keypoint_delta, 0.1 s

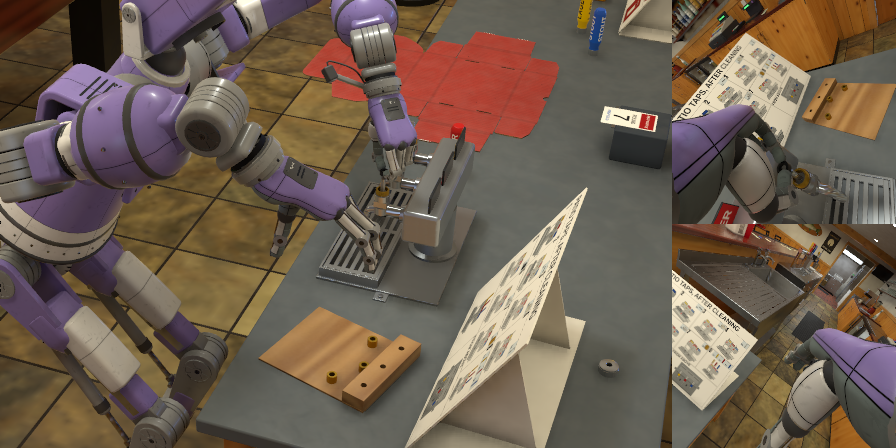R 17 787 1100, 13 99 3, 98 -12 -17, 96, tips 15 -12 123, 21 106 124, 4 106 125, -13 107 122. L 126 1010 1635, 2 100 1, -38 0 92, 4, tips 18 -33 106, 19 -59 108, 7 -45 65, -10 -42 58. Base. Camera 1212, 2 56 83, 100 -4 0

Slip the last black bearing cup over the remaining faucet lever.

R500500500 L500521500502500496498500504t501499499i501504498m500500500r500500500
